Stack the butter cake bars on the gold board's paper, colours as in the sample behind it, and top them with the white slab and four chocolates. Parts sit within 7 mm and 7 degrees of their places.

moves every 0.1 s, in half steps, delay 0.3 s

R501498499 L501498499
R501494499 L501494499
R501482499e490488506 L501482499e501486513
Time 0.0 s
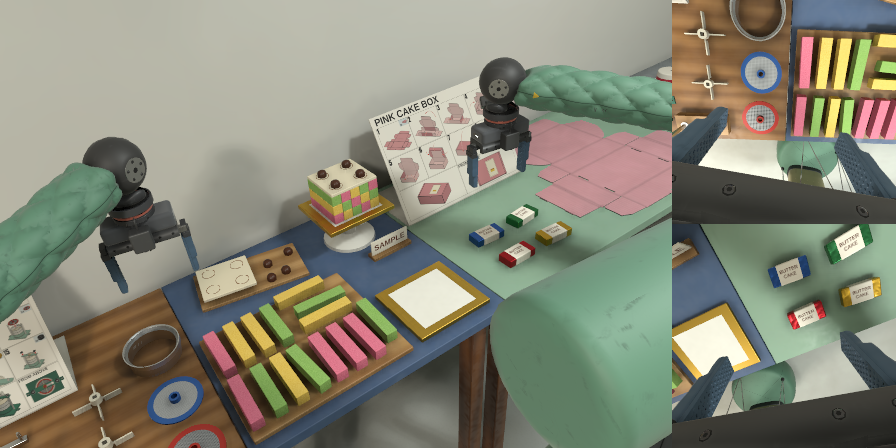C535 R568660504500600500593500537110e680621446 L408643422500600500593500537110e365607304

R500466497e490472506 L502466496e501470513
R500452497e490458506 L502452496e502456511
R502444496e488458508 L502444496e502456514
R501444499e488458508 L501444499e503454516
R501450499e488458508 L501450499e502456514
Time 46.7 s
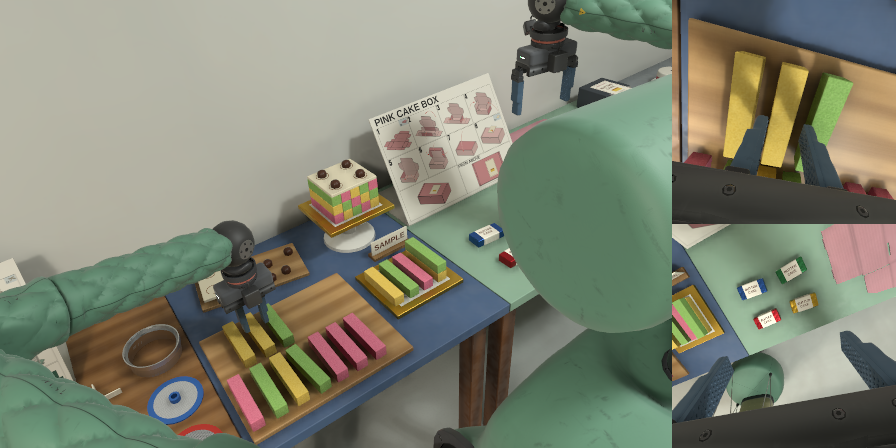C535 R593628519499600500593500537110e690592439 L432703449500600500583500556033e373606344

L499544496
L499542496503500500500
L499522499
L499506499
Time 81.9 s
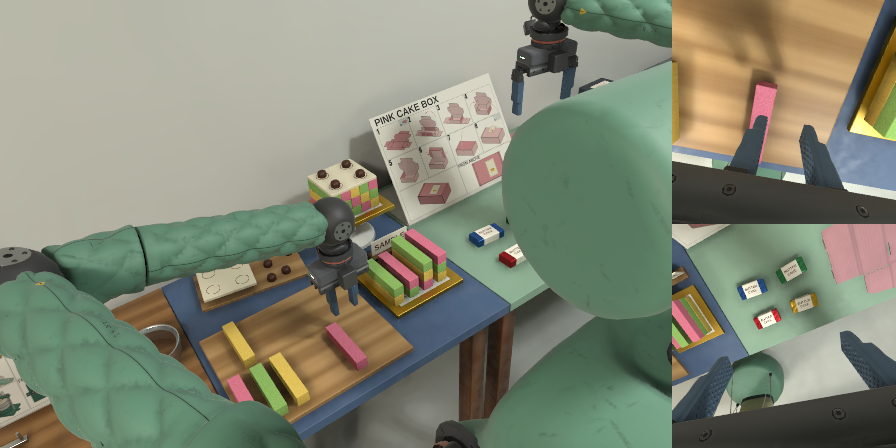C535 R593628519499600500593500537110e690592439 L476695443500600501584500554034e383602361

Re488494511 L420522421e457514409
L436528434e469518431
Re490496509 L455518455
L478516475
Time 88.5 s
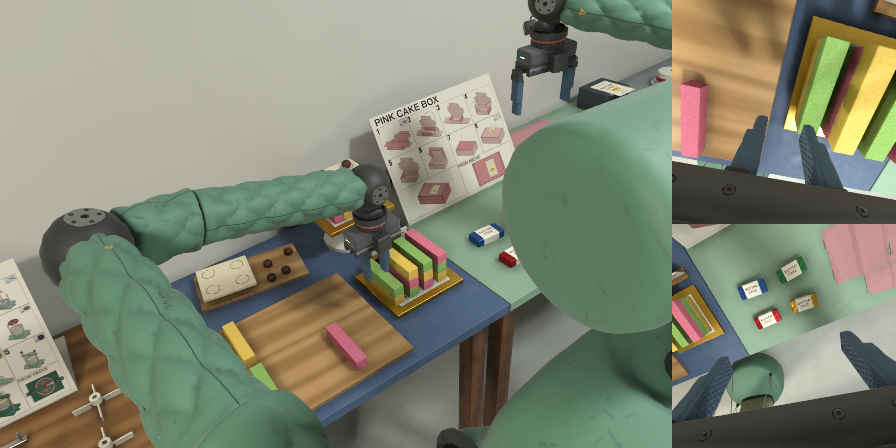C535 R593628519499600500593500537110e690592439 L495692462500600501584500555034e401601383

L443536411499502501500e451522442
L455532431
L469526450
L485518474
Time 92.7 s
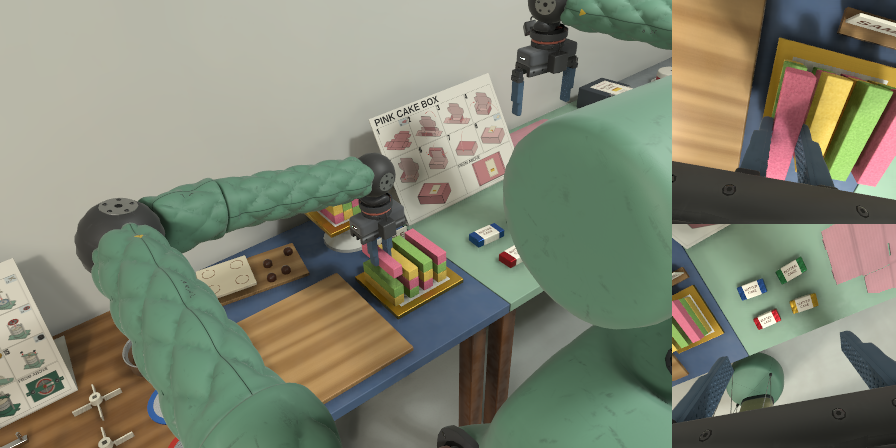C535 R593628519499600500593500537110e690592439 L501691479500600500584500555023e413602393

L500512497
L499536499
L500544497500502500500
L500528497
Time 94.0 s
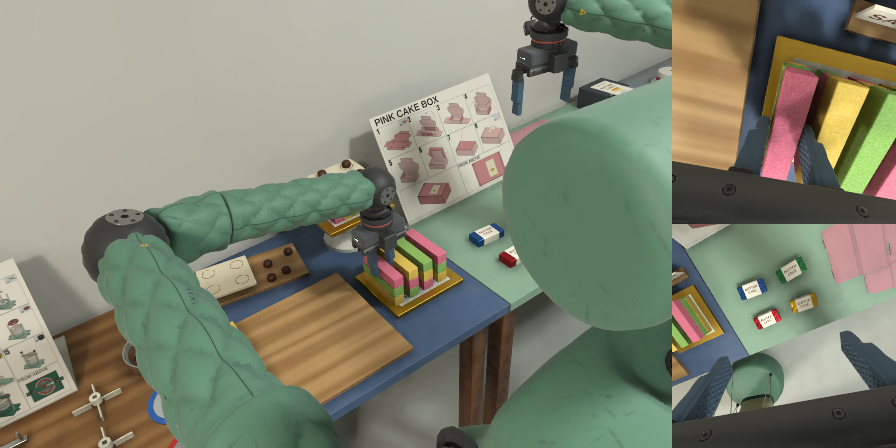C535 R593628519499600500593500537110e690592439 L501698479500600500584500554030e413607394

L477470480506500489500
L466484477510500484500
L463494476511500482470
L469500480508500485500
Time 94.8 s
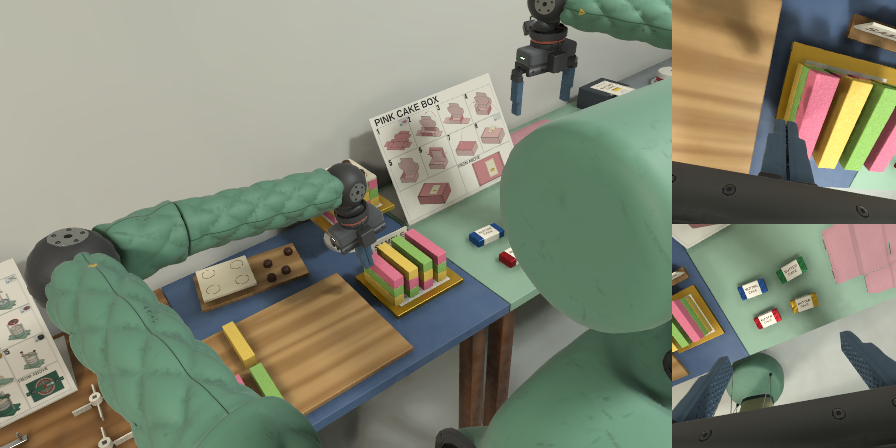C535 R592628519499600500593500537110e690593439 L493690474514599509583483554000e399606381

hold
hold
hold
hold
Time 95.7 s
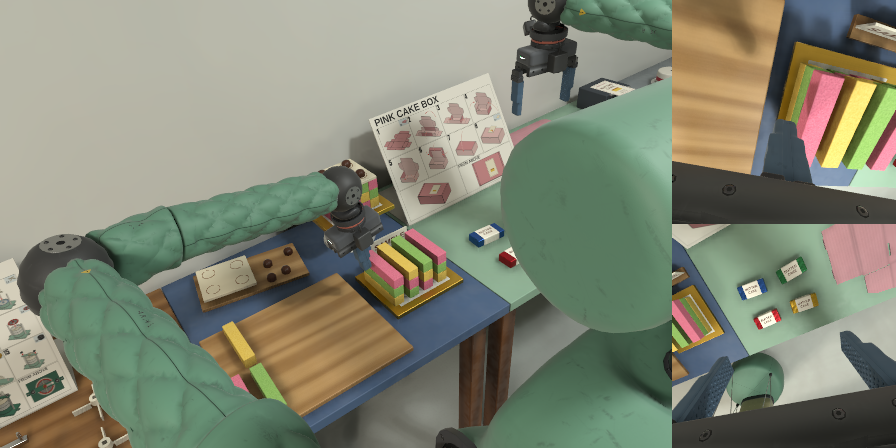C535 R593628519499600500593500537110e690593439 L493690474515599509583483554000e398606380

Re485502510 L503580500e519550518
L506586500e519552518
L506578500
L507550502
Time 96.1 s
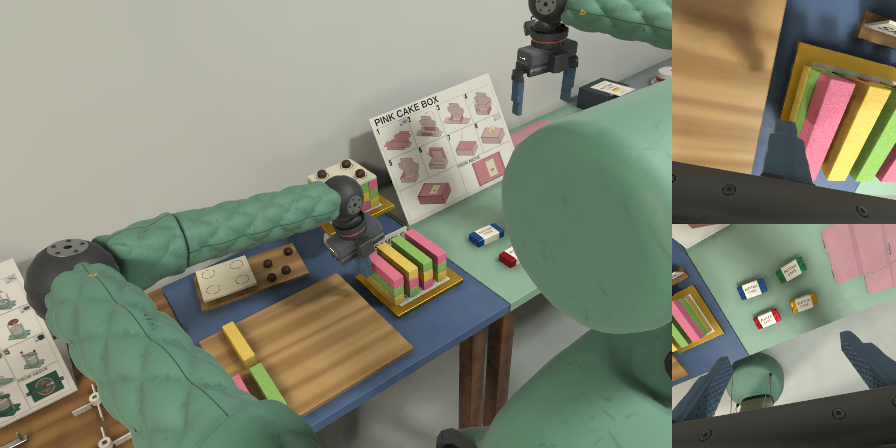C535 R593628519499600500593500537110e690592439 L493701474515599509583483554000e399611382

L510520505
L512506505
L515498508
L516496510
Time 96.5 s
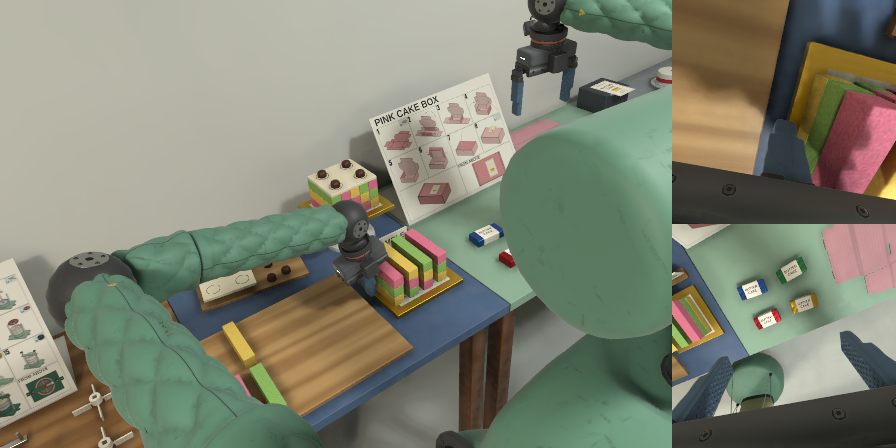C535 R593628519499600500593500537110e690593439 L495711475515599509583483554000e402617384

L521496511
L521498511
L523498511
L523498511e528506523
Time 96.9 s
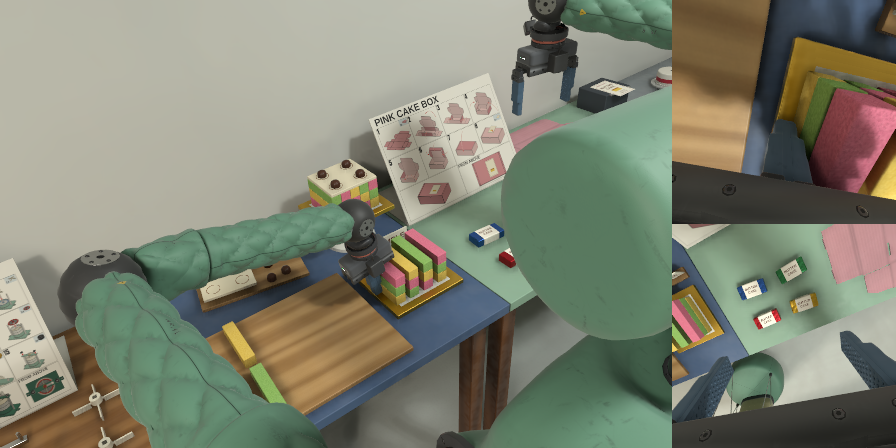C535 R593628519499600500593500537110e689593439 L498711478515599509583483554000e405618387

L525496513
L521496511
L516498510
L512498508
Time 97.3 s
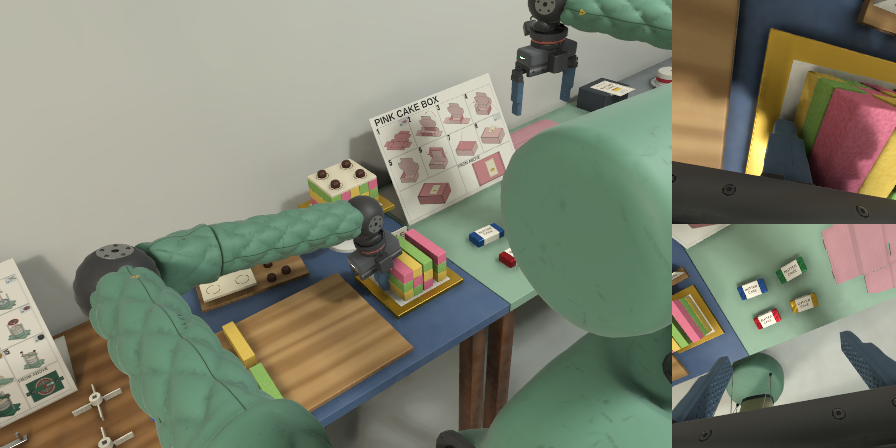C535 R593628519499600500593500537110e690592439 L503711480514599509583483554000e409618390

hold
hold
hold
hold
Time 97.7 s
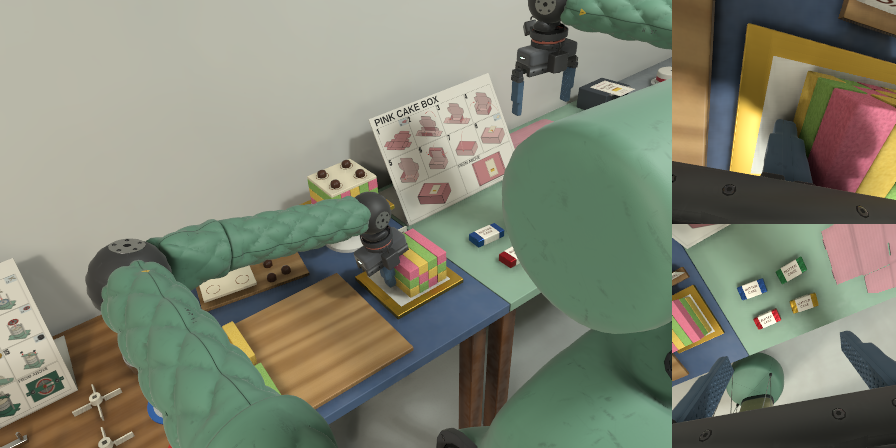C535 R593628519499600500593500537110e690592439 L506711482514599509583483554000e411618392

L493496493
L488490489
L486464491
L493434495e499474499
Re488506511 L500410497e501460501
L499402493e497458500
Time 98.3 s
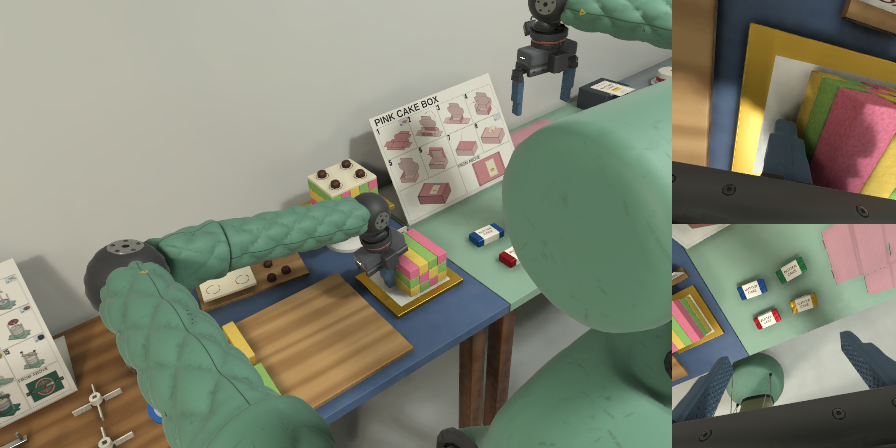C535 R593628519499600500593501537110e690592438 L504709481515599509583483554000e409617390

Re484516512 L480422478e482470486
L460442461499502501500e469474471
L439476437498502504500e452490454
L426496422498500504534e445498444
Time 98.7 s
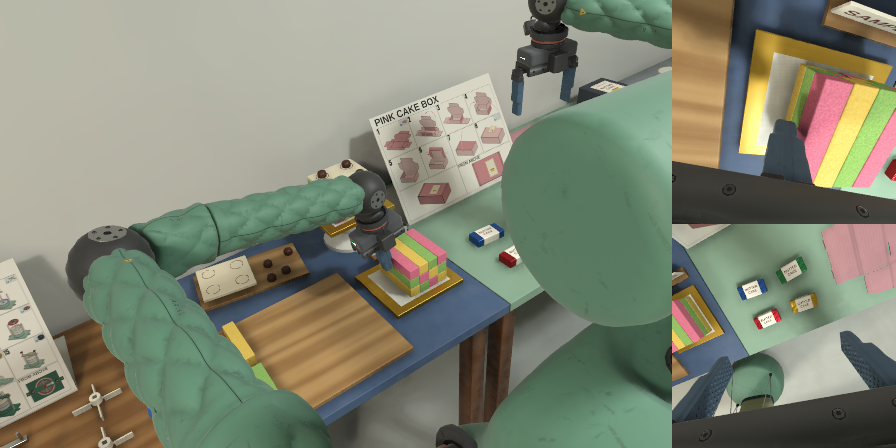C535 R593628519499600500593501537110e690592439 L504693480514599509583483554000e406607388

Re488498511 L419508414497500505500e442500437
L419516414e443508436
Re488496511 L420506418496500504500e446500433
L419516414496500504500e450506432
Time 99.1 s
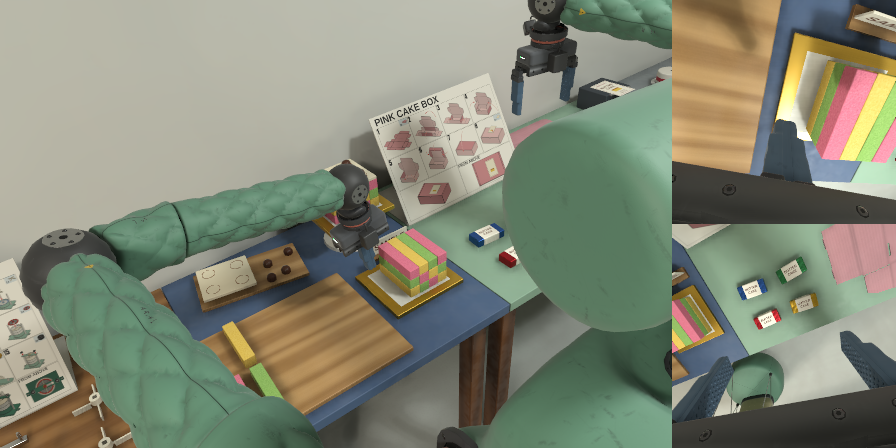C535 R592628519499600500593500537110e689593439 L491689468512599509583485553000e394605375

L420516416497502505500e451510429
L420508418497502505500e454502426
L420510416497500505500e457500424
Re487510509 L420518416497500505500e457512424
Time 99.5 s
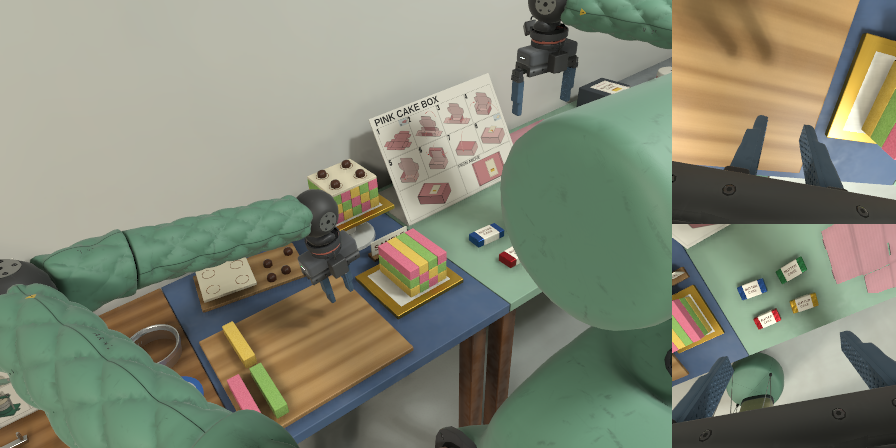C535 R593628519499600500593501537110e690593439 L473693449509599506584489553034e382604359

L419508417497500505500e461504420
Re490496509 L420512416496500504500
L420518416496500504500
L420518418497500505500e470514412
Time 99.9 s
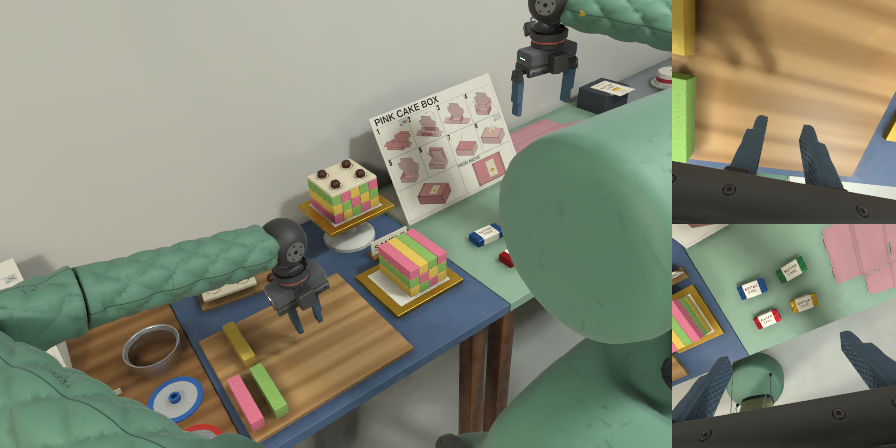C535 R593628519499600500593501537110e690592439 L459695434505600505585493553034e372604340

L423516421497502505500e477502419
L428522422497502505500
L443520438
L460520455
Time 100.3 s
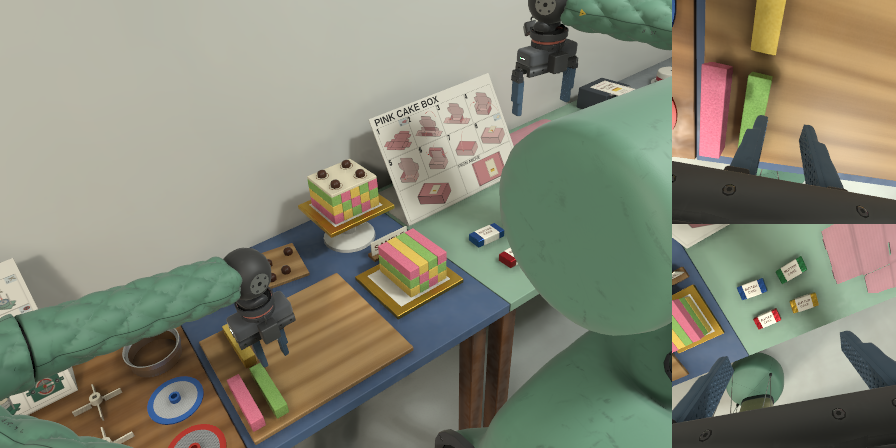C535 R593628519499600500593501537110e690593439 L440699416502600502585497553034e365605320

L480512480499500501500
hold
L500498500
hold
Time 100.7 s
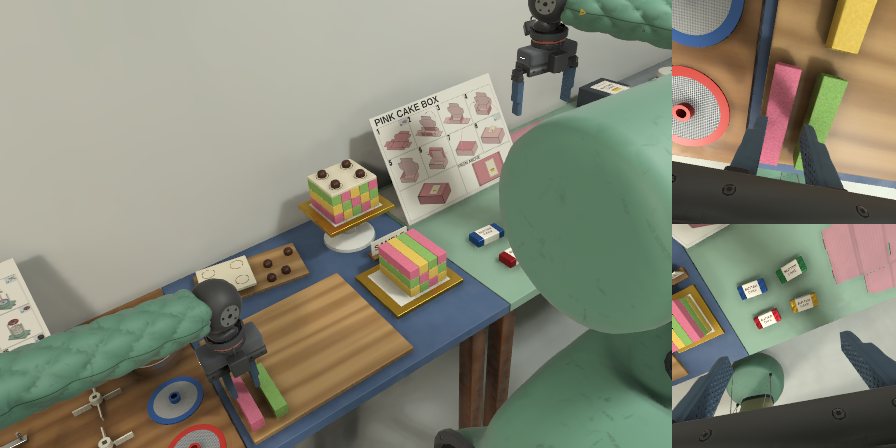C535 R593628519499600500593500537110e690593439 L432703406501600501585499552034e362607308

hold
hold
L500496497
hold
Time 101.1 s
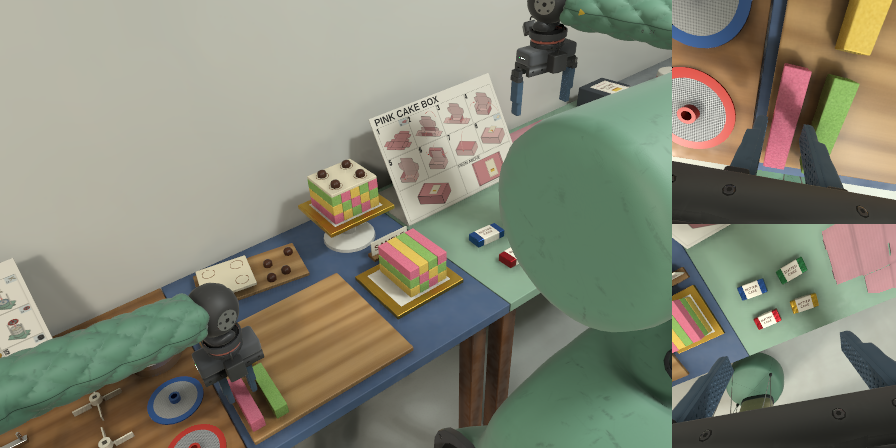C535 R592628519499600500593500537110e690593439 L432704406500600500585500552034e362607308

hold
hold
L500522500500498500500
L501544501
L501544499
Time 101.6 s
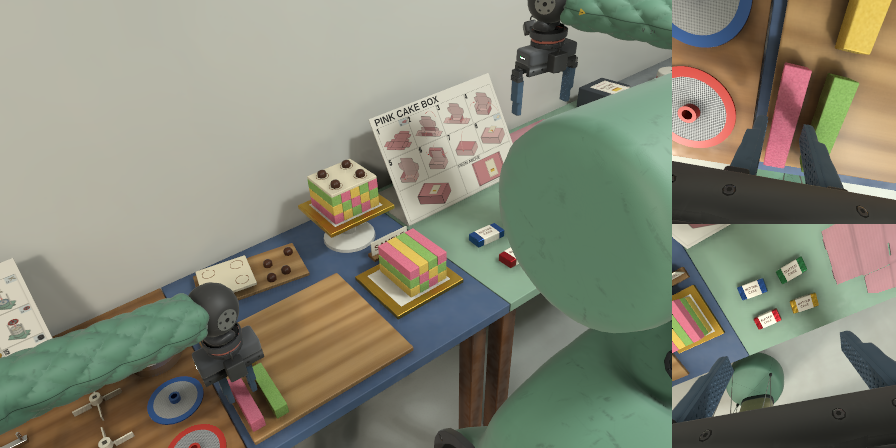C535 R593628519499600500593500537110e690593439 L432703406500600500585500552034e362607308

L501526499500498500500
L500508497
L500500497500500500500
hold
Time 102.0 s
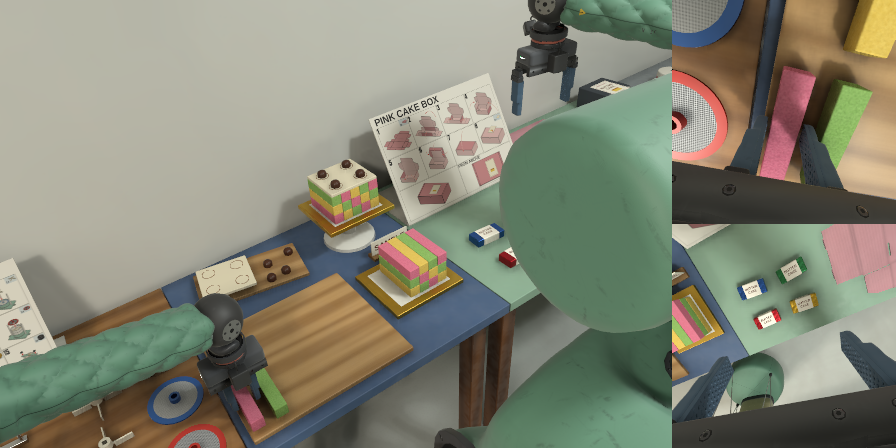C535 R592628519499600500593500537110e690593439 L432711407500600500585500553034e363610311

L500498497500500500489
hold
hold
hold
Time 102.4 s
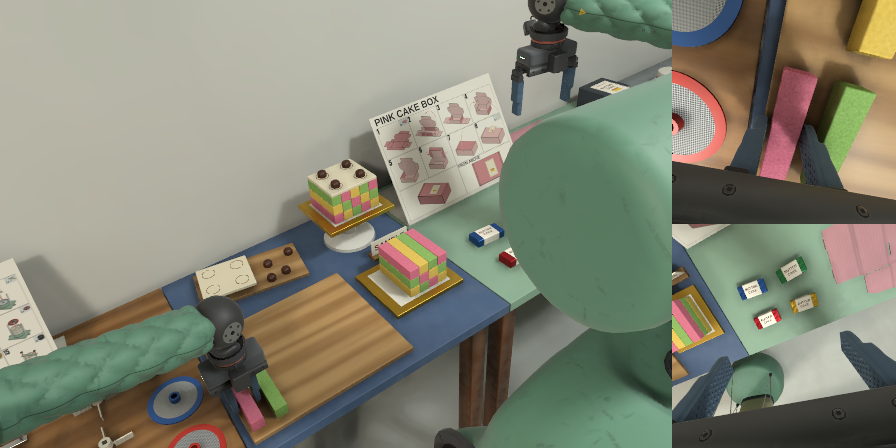C535 R593628519499600500593500537110e690593439 L432711407500600500585500553034e363610311

hold
hold
L500484500
Re487500509 L503466500e502484509
L509442508e503474516
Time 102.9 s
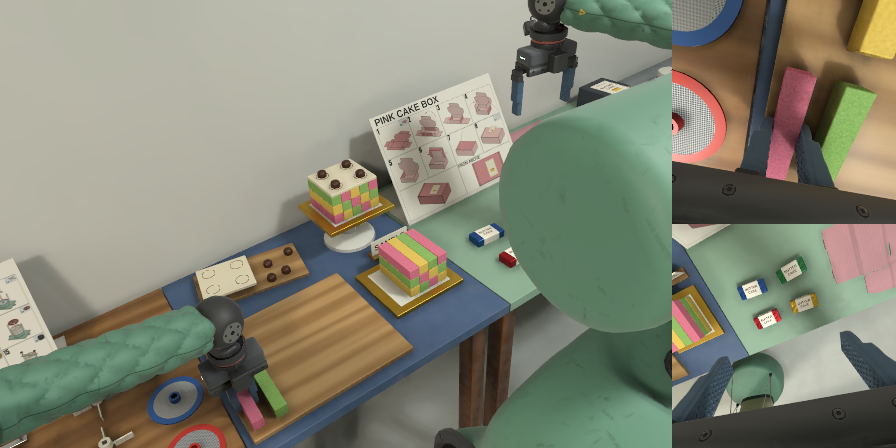C535 R593628519499600500593500537110e690593439 L432711407500600500585500553023e363611311

Re487502509 L519428518
L539430541e512476556
L557448559e523476592
L570462574
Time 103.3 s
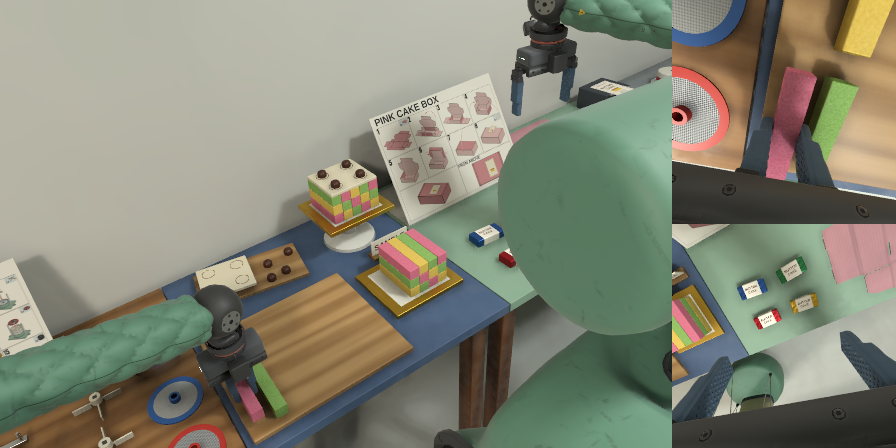C535 R593628519499600500593500537110e690592439 L434700409500600500584500554023e363606311

L577480579
L579490577
L579488580e549498619
L577488579e554496615
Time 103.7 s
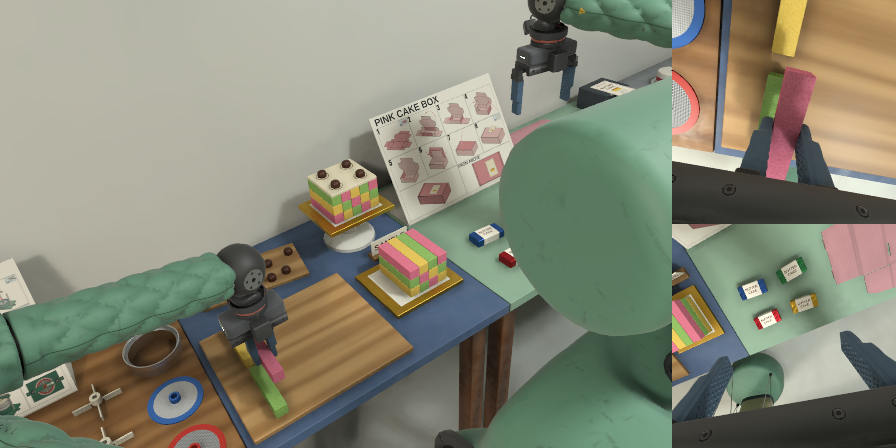C535 R593628519499600500593500537110e689592439 L447694423500600500584500554023e368602331

L579488580e560496613
L579488580
L577490581
L577488581
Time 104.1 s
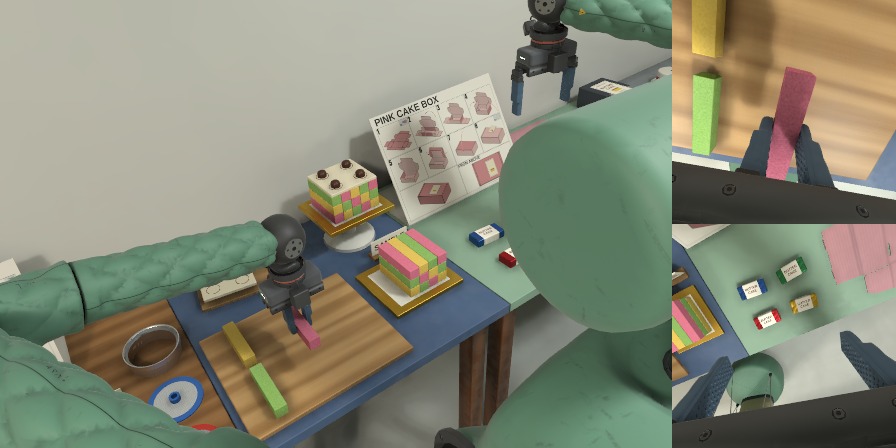C535 R593628519499600500593500537110e690592439 L463692439500600500584500554023e378601353

L577492579e572510597
L577492579e579504596
L577492579
L575496576
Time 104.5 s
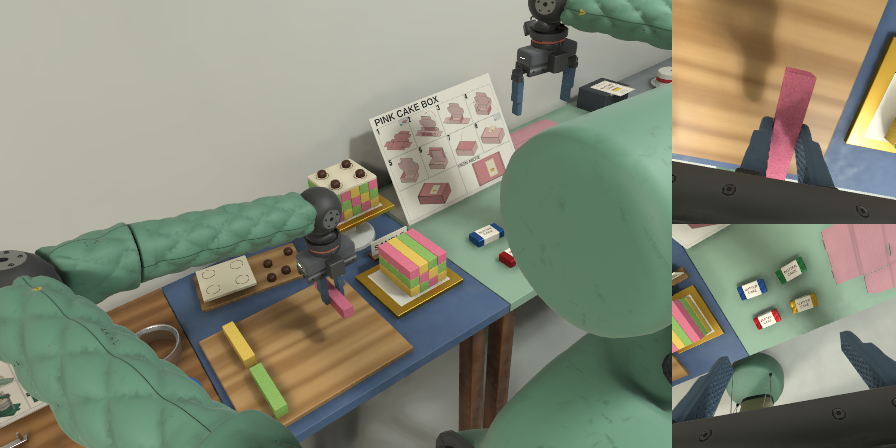C535 R593628519499600500593500537110e690592439 L479691457500600499585500553023e391602372

L572494575501498499500
L556498557e571514563
L540502539
L520500520
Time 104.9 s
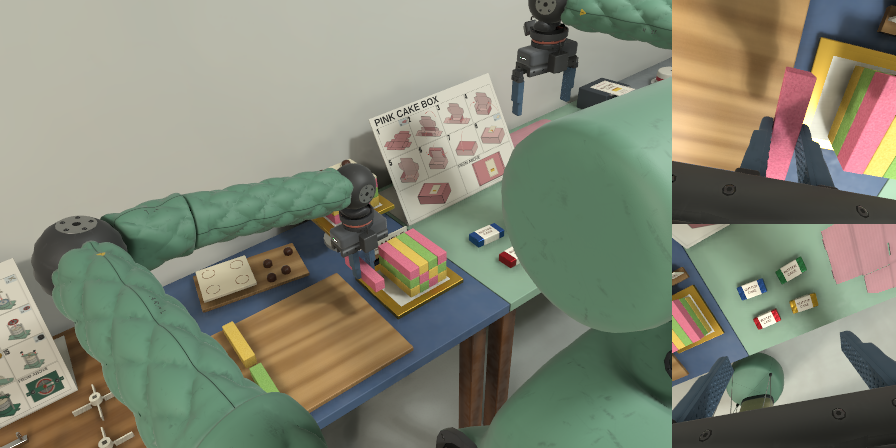C535 R593628519499600500593501537110e690592439 L495690473500600499584500554023e406603388

hold
hold
hold
hold
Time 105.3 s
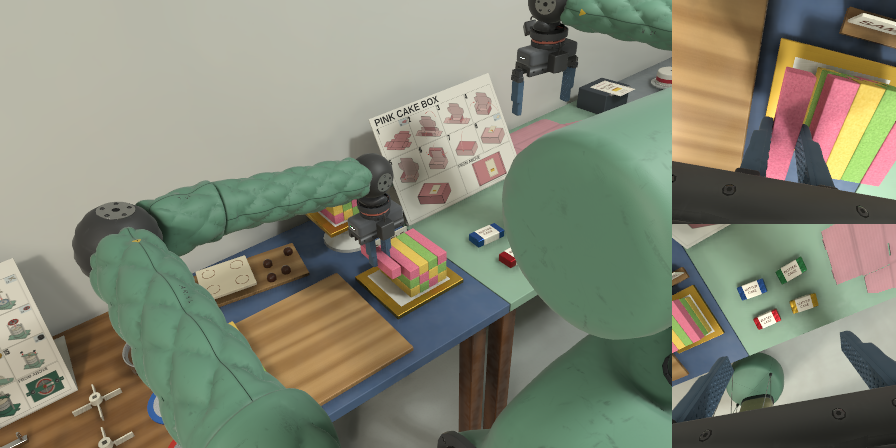C535 R593628519499600500593501537110e689593439 L500691479500600500584500554023e412603393

L499514499
L497532497501500501500
L497552497
L499562496e517546517
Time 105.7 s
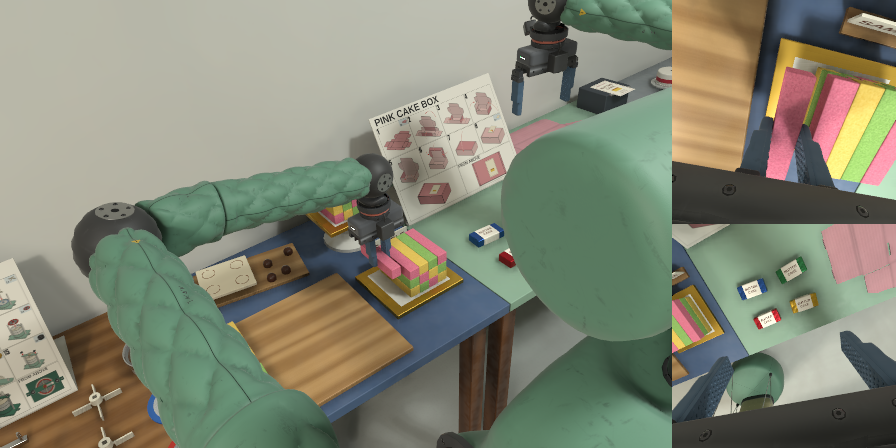C535 R593628519499600500593500537110e689593439 L500692479500600500584500554023e412604393

L499574496e520548517
L499568499
L499546499
L499520499500500500507
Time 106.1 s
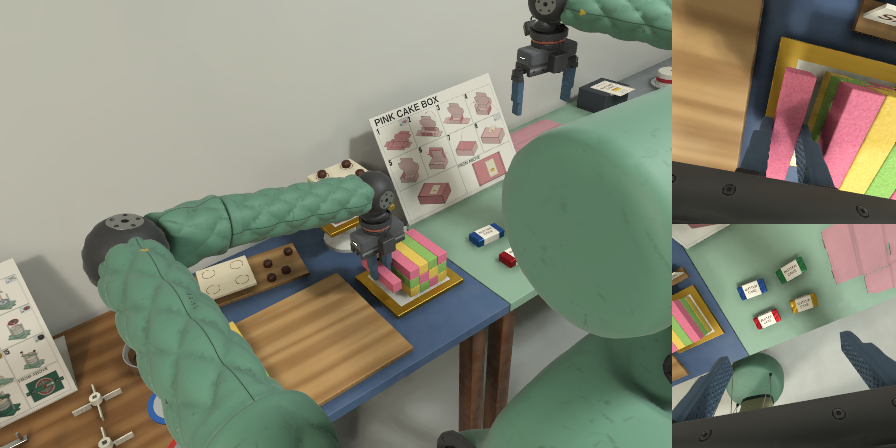C535 R593628519499600500593500537110e689592439 L500705479500600500584500554023e413610394

hold
hold
hold
hold
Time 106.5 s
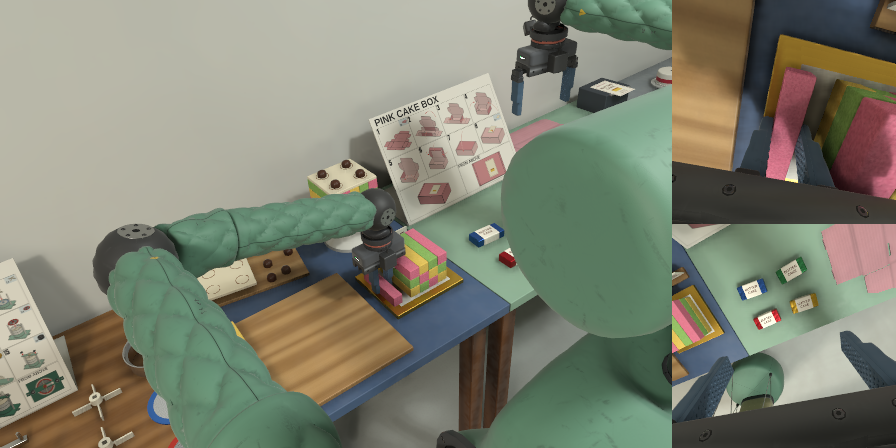C535 R593628519499600500593500537110e689593439 L500711479500600500584500554030e414614395

hold
L500464497
Re487504509 L500430497e503472503
L499400499e500454500
Re488506511 L496396496e499454496
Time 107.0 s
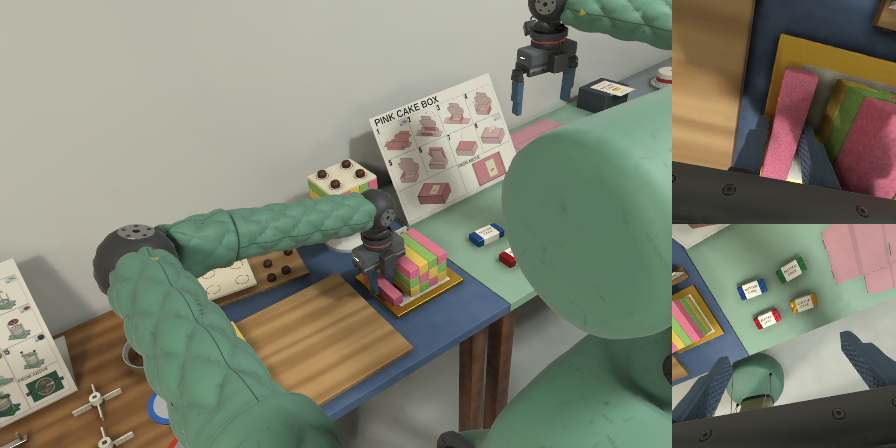C535 R593628519499600500593500537110e689593439 L500710479500600500584500554030e414614394

L477412489
L453450474
L426476467
L411500456500500500504e446504451
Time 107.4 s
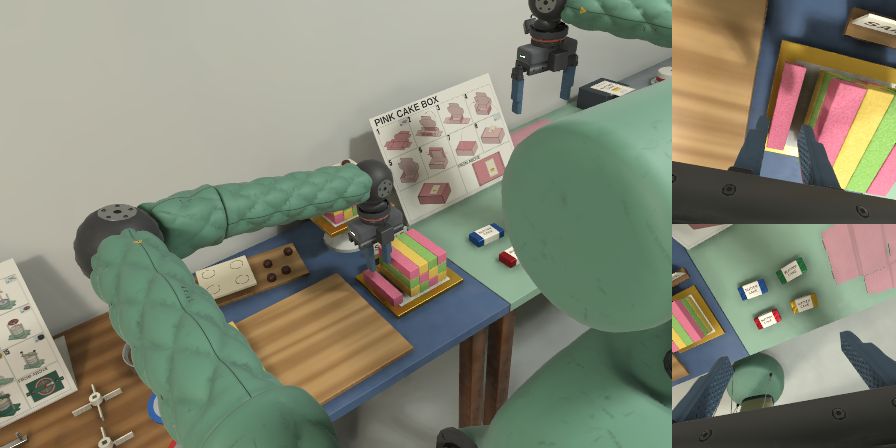C535 R593629519499600500593500537110e689593439 L499691478500600500584500554030e411603392

L401514451e443508444
L402514453e444512443
L404514454e446516441
L404512454e449512439
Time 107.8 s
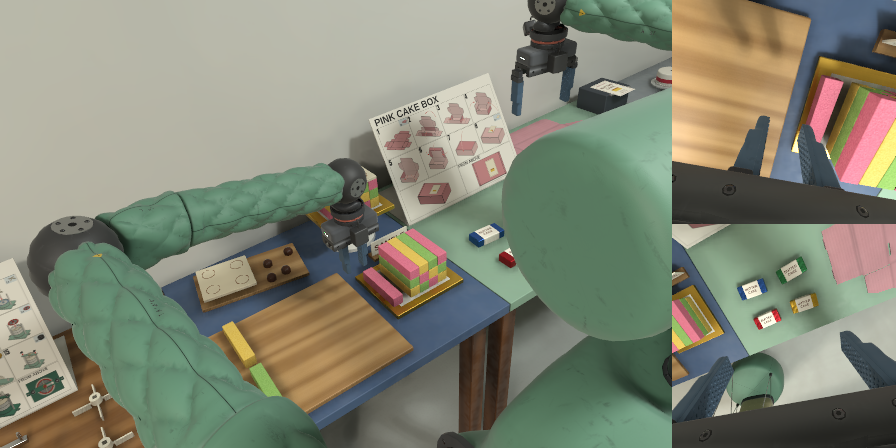C535 R592628519499600500593500537110e689594439 L482689470500600501584500554030e398601380

Re488504511 L405516453e451516439
L402516453e454520439
L404512454e457510436
Re487504509 L401522451499500499500e460518437
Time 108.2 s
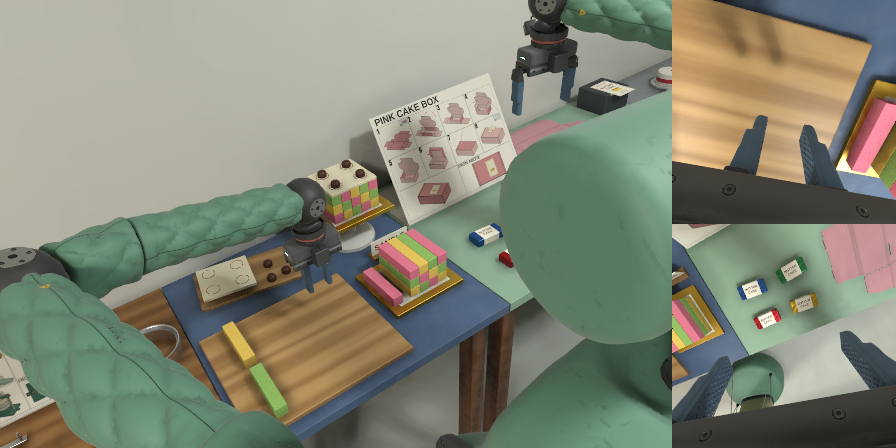C535 R593629519499600500593500537110e689594439 L462693461500600500584500554034e386603365

L402516456e463516437
L405514456e468514443
L408524453e471520443
L411524456e474518443
